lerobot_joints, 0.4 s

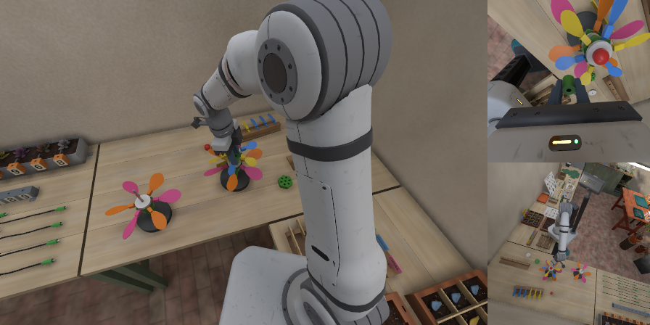R joints -43 25 110 -12 57 -34, 414 276 247, -2 -26 -97, 100 -8 1, 23. Torso joints 598. Base. Head 11 53. Camera -4 164 801, 59 12 -80, 20 -98 0
{"j1.pos": -43.1, "j2.pos": 24.5, "j3.pos": 110.3, "j4.pos": -12.4, "j5.pos": 56.9, "j6.pos": -34.5, "grip.pos": 21, "t1.pos": 598.1, "forward.pos": 0.0, "left.pos": 0.0, "turn_left.pos": 0.0, "pan.pos": 11.4, "tilt.pos": 53.3}

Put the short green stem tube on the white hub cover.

{"j1.pos": -54.8, "j2.pos": 29.2, "j3.pos": 99.7, "j4.pos": -7.2, "j5.pos": 64.9, "j6.pos": -21.8, "grip.pos": 14, "t1.pos": 598.1, "forward.pos": 0.2, "left.pos": 0.0, "turn_left.pos": 0.0, "pan.pos": 11.4, "tilt.pos": 53.3}
